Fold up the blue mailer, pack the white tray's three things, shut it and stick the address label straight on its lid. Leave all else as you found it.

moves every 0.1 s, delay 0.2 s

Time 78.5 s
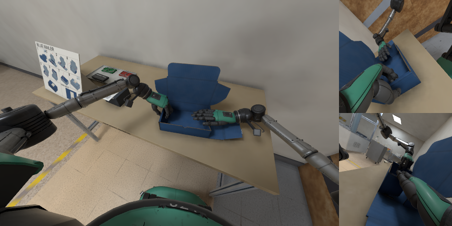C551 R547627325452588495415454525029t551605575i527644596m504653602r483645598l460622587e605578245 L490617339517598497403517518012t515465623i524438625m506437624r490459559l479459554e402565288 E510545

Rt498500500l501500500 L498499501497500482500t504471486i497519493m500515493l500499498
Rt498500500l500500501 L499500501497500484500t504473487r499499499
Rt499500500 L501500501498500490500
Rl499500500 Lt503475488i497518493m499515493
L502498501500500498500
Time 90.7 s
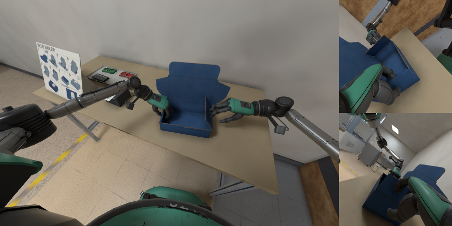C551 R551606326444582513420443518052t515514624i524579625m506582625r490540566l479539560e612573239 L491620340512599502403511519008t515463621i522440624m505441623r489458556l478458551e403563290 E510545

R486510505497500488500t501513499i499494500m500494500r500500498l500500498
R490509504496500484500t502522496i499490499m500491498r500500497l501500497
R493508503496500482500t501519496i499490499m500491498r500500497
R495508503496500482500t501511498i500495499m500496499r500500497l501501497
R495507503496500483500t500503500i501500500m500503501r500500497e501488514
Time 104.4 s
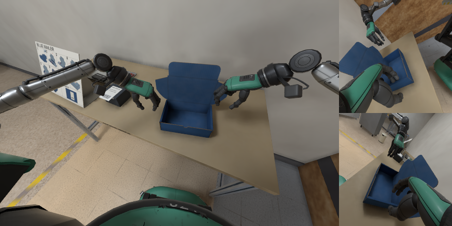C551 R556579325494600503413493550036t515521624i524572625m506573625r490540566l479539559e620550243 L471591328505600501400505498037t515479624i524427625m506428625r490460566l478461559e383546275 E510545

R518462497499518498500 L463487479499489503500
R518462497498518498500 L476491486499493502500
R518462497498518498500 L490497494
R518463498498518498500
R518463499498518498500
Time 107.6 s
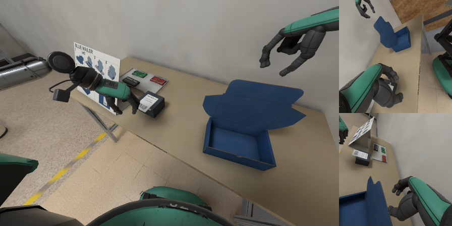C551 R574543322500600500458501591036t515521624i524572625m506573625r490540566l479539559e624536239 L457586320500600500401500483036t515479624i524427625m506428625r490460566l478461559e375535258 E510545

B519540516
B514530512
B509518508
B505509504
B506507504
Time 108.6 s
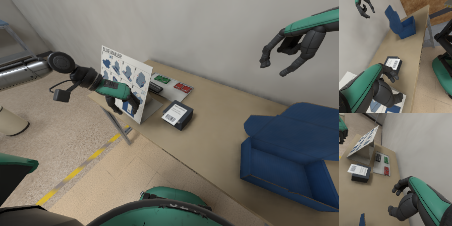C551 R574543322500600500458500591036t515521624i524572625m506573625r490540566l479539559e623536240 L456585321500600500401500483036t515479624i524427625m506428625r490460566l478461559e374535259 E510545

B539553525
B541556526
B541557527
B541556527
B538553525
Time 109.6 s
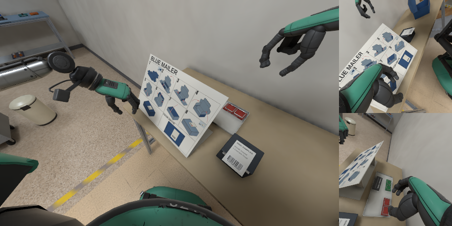C551 R574543322501600500458501591036t515521624i524572625m506573625r490540566l479539559e624536239 L457586320501600499401500483037t515479624i524427625m506428625r490460566l478461559e376535258 E510545

hold
hold
hold
hold
hold
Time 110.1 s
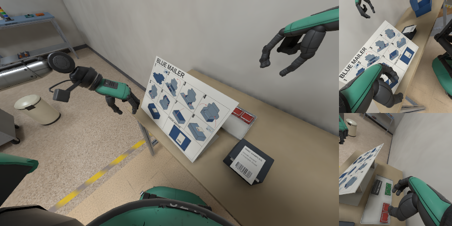C551 R574543322500600500458500591036t515521624i524572625m506573625r490540566l479539559e623536240 L456585320500600500401500483036t515479624i524427625m506428625r490460566l478461559e374535259 E510545

R498513511500507500500t500498500i500502500m500502500
R499526519500515500500t500497500i500503500m500503500
R499534525500519500500t500496500i500504500m500504500
R498533526501519500500
R497534527501519500500t500496500i500504500m500504500
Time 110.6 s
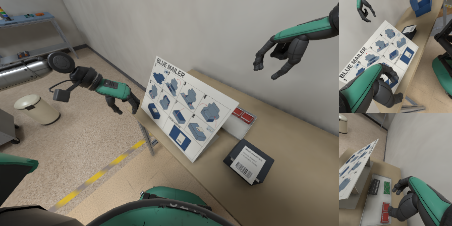C551 R573551329500600500473500596042t515518624i524575625m506576625r490540566l479539559e622539242 L457586320500600500401500483036t515479624i524427625m506428625r490460566l478461559e375535259 E510545

R497534526500519500500i500502500m500502500
R497534526500519499500t500495500i500504500m500504500
R498534526501519499500t501498500i500502500m500502500
R498534526501520499500t501495500i500505500m500505500
R498534526501520500500t500498500i500502500m500502500
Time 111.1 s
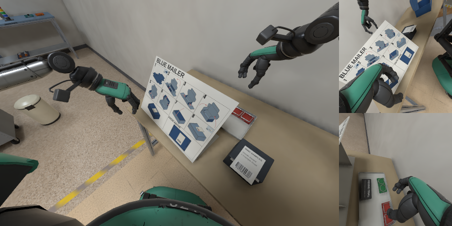C551 R572568342500600500505500600052t515513624i524580625m506581625r490540566l479539559e618545251 L457586320500600500401500483036t515479624i524427625m506428625r490460566l478461559e375535259 E510545

R497534526501519500500t500495500i500505500m500505500e484511521
R497534526501519499500t500498500i500502500m500502500e482510522
R498533526501519499500t500495500i500505500m500505500
R498534525500519500500t500498500i500502500m500502500
R498534526501520500500t500494500i500505500m500505500
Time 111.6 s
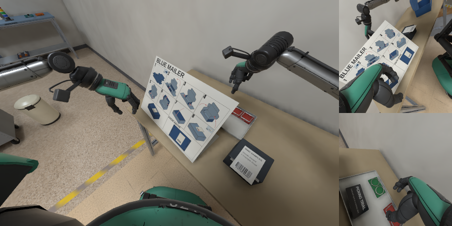C551 R571585355501600500538499593063t515508624i524586625m506586625r490540566l479539559e609550262 L457586320500600500401500483036t515479624i524427625m506428625r490460566l478461559e375535259 E510545

R497534526501520499500t500498500i500502500m500501500
R497533526501519499500t500494500i500505500m500505500
R498533525500518499500t500498500i500502500m500502500
R499534519501515500500t500496500i500504500m500504500
R499534513501510500500m500503500
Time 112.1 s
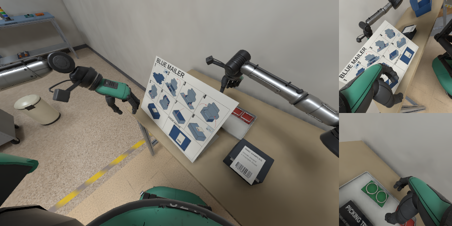C551 R571602368501600500566499575075t515502624i524592625m506592625r490540566l479539559e594556273 L457586320500600500401500483036t515479624i524427625m506428625r490460566l478461559e375535258 E510545

R500535506501505500500e486509505
R500532502
R500521499
hold
hold
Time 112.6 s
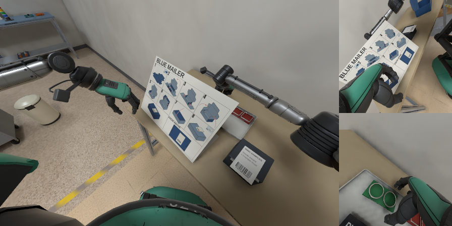C551 R570618371501600501572499569080t515499624i524594625m506594625r490540566l479539559e587561276 L457586320500600500401500483036t515479624i524427625m506428625r490460566l478461559e375535258 E510545

hold
hold
R492499502498499502500
R483498503495497504500
R477496504494496506500
R479497504494497505500
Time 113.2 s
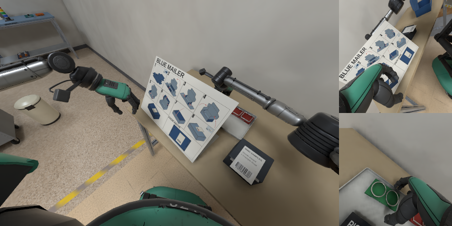C551 R567617372498600498571503570080t515499624i524594625m506594625r490540566l479539559e585561277 L457586320500600500401500483036t515479624i524427625m506428625r490460566l478461559e375535259 E510545

R487501502496498504500
R495506500
R500509499500500500500
R500509500
R500506500
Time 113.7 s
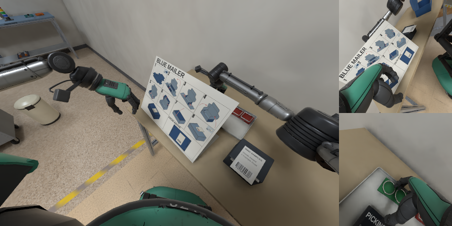C551 R561619373493599492568511572080t515499624i524594625m506594625r490540566l479539559e580561279 L457586320500600500401500483036t515479624i524427625m506428625r490460566l478461559e375535259 E510545

hold
R497505496
R494505493
R492504490m501500501
R492503491
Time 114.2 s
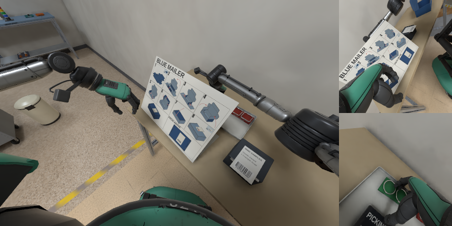C551 R560619372494600493569509572082t515499624i524594625m506598624r490540566l479539559e580562279 L457586320500600500401500483036t515479624i524427625m506428625r490460566l478461559e375535259 E510545

R498495497m501494502
R504488504m500493502
R506487506
Rm499500499
hold
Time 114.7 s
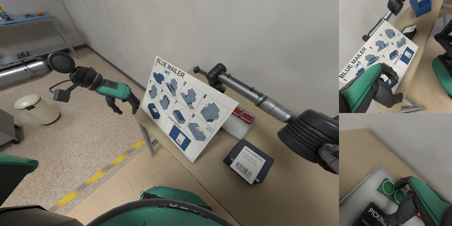C551 R560616372493599493569510572079t515499624i524594625m507593626r490540566l479539559e581561279 L457586320500600500401500483036t515479624i524427625m506428625r490460566l478461559e375535258 E510545

hold
Rm500501500
R502501502501500499500t500501500i500499500m501500500
R506504505504501497500
R510506508506502495500t500501500m500499500
R511507509506502494500t500501500
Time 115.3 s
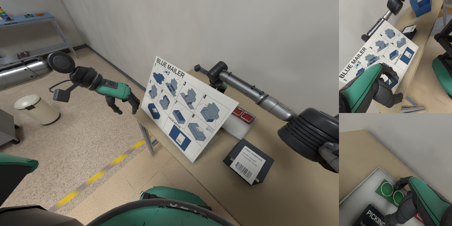C551 R561616373495600494569508572079t515500624i524593625m507594625r490540566l479539559e581561279 L457586320500600500401500483036t515479624i524427625m506428625r490460566l478461559e375535258 E510545

R509505508505501495500
hold
R502504501e500498501
R500508500
R500513500
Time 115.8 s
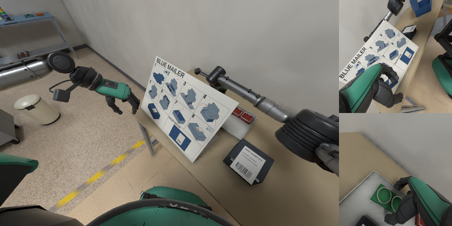C551 R565619376501600501570499571077t515501624i524593625m506593625r490540566l479539559e580561279 L457586320500600500401500483036t515479624i524427625m506428625r490460566l478461559e375535258 E510545

R500516499
R500512500
R500506500
hold
hold
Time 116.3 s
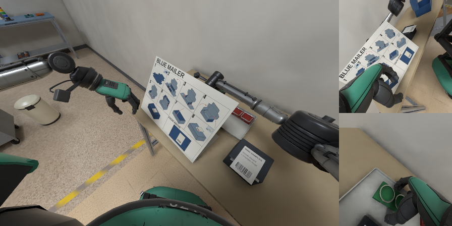C551 R565624376501600501570499571077t514501624i524593625m506593625r490540566l479539559e579563279 L457586320500600500401500483036t515479624i524427625m506428625r490460566l478461559e375535259 E510545

hold
R500502499t501504500i499497500m500498500
R500501499t501512501i499494501m500495500r500500498l500500499
Rt501522500i499489501m500489500r500500497l500500497
Rt502529498i499486500m500486499
Rt501526496i500487499m500488498r500500497l501501497
Rt501523495i500485498m500486498r500500497
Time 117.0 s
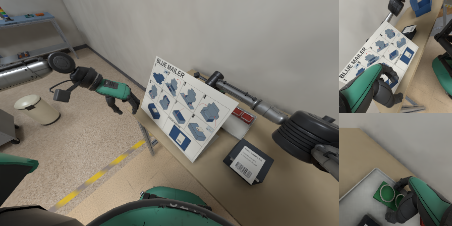C551 R565624376501600501570499571057t515513625i523584626m506585625r490540564l479539557e579563279 L457586320500600500401500483036t515479624i524427625m506428625r490460566l478461559e375535259 E510545

Rt501524495r500500497l501501498
Ri499485498r500500497l500500498
Ri499486498l500500498
R500498500r500501497l500500498 L501489500
R500491500 L501471500
R500483500t502526495r500501498l500501498 L502456500
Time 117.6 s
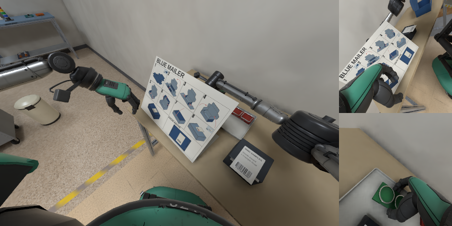C551 R565624376501600501570499571052t515514624i524582625m507582625r490540559l479540553e579563279 L457586320500600500401500483036t515479624i524427625m506428625r490460566l478461559e375535259 E510545

R501477500 L502450500
R501472500 L501460499
R500466500m499488497r500501499 L500479499
R499470500
R500483500
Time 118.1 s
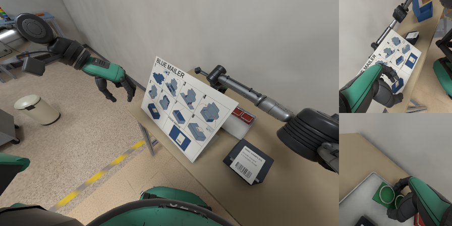C551 R565614376501600501571499571052t515514625i524581625m507582625r490541557l478541551e582559279 L457566320500600500401500483037t515479624i524427625m506428625r490460566l478461559e376534261 E510545

Rr499501499
hold
hold
L500500500 B499498496
B496494483
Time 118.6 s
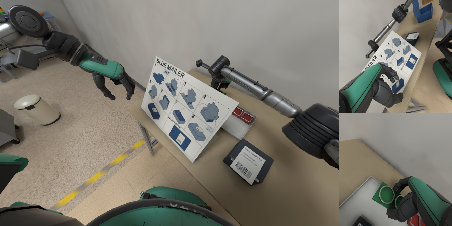C551 R565608376501600501570499571052t515514625i524581625m506582625r489543556l478541551e582558280 L457566320500600500401500483037t515479624i524427625m506428625r490460566l478461559e376534261 E510545

B492487465
B487481449
B484476438
B482474431
B483474431
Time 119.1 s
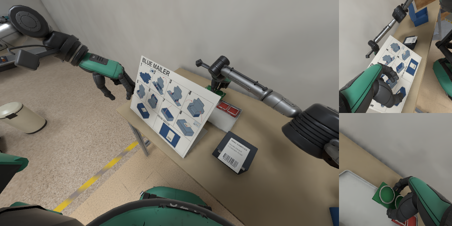C551 R565608376501600501570499571052t515514625i524581625m506582625r489543556l478541551e582558279 L457566320500600499401500483036t515479624i524427625m506428625r490460566l478461559e376534260 E510545

B484477439
B488482452
Rt503526495i498487499r500501500 B492488468
hold
hold
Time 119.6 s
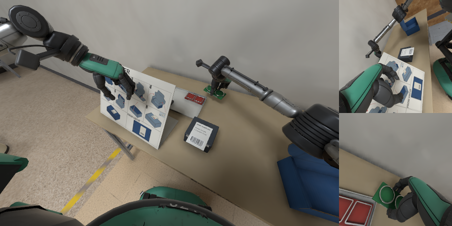C551 R565608376500600501570499571052t515514625i523582625m506582625r489543556l478541551e582558280 L457566320500600500401500483036t515479624i524427625m506428625r490460566l478461559e375534261 E510545

hold
hold
hold
hold
E490499
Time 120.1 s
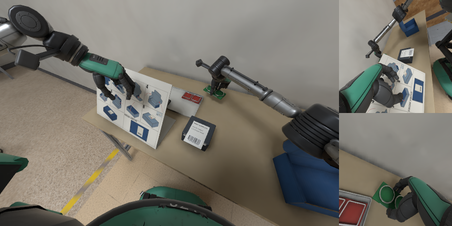C551 R565608376501600501570499571052t516514625i523582626m506581625r490543556l478541551e583558279 L457566320500600500401500483036t515479624i524427625m506428625r490460566l478461559e376534261 E510545

E468498
E436496
E402494
Rt501526494 E373493
E352491
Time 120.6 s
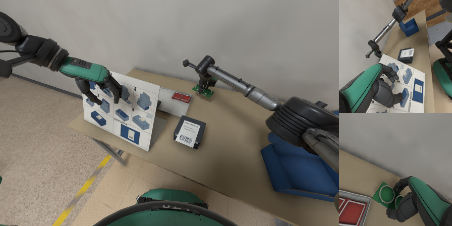C550 R535608386501600501555499583052t516514625i523582626m506581625r490543556l478541551e571558294 L440566310500600500406500465036t515479624i524427625m506428625r490460566l478461559e372534236 E499544

E342491
E344491
E357492
E381493
Rt500525495i500486498 E414495
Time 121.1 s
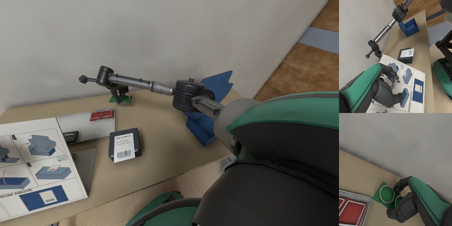C546 R415610365500600501482499598052t516515624i523582626m506582625r490543556l478541551e505560325 L399568246500600500457500410036t515479624i524427625m506428625r490460566l478461559e402536145 E455541

E450497
hold
hold
hold
hold
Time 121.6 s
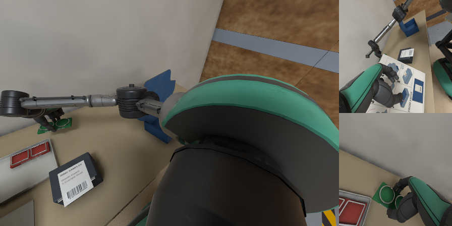C543 R378611334499600501454499589052t515514624i523582625m506582625r490543556l478541551e476561322 L398569215500600500486500401036t515479624i524427625m506428625r490460566l478461559e430537119 E438540

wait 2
R517488500500494500500
R534477500500489500500
R545470501500486500500
R546469501499485500500
R545469501499484500500
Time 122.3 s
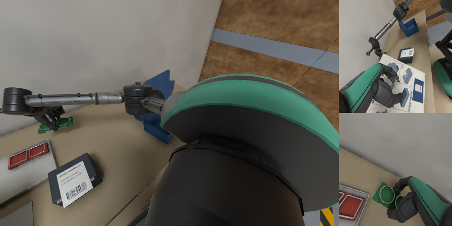C543 R387605334499600502446498584052t515514624i523582625m506582625r490543556l478541551e487561332 L399569215501600500486500401036t515479624i524427625m506428625r490460566l478461559e431537119 E437540

R544470500499485499500e546486526
R544470500500485499500
R544469500500485499500
R545469500499485499500
R544469501499485499500
